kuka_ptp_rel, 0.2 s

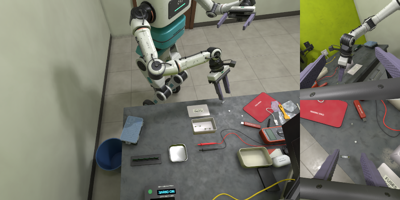R joints 65 33 -76 97 40 -80 -112, 597 -158 81, 52 -6 -85, -10 -99 1, 55. L joints 23 38 -7 109 -61 71 -66, 432 94 318, 7 -99 -7, -97 -5 -22, 128. Torso joints 331. Camera 689 -803 861, -43 37 -82, 74 66 -9

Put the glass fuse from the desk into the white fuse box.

R: PTP_REL {A1 -0.37, A2 -1.91, A3 -0.54, A4 -2.81, A5 -0.54, A6 2.26, A7 -1.33}
